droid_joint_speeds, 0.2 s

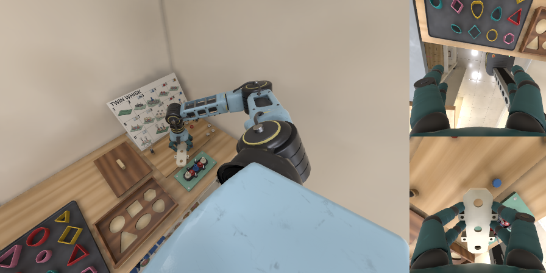R joints 50 70 -73 103 -109 73 -4, 426 -349 96, 1 -1 -100, -79 -61 0, 40, tips 18 -27 130, 19 29 131, -19 28 131, -19 -28 131. L joints -45 80 54 132 90 -101 125, 327 363 288, 0 0 -100, 0 -100 0, 112, tips 19 66 131, 19 -66 131, -19 -66 131, -19 66 131. Torso joints 874. Base. Head -56 51. Camera 95 -64 689, 35 -53 -77, -83 -56 0

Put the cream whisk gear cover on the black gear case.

[-0.28, 0.50, 0.00, 0.64, -0.05, -0.24, 1.39, 0.77, 0.000, 0.000, 0.000, 0.000, 0.000, 0.000, 0.000, 0.000, 0.000, 0.000, 0.000, 0.000, 0.00, 0.00, 0.00, 0.00, 0.00, 0.00, 0.00, 0.00, 0.000, 0.000, 0.000, 0.000, 0.000, 0.000, 0.000, 0.000, 0.000, 0.000, 0.000, 0.000, 0.000, 0.000, 0.000, 0.00, 0.00, 0.00]
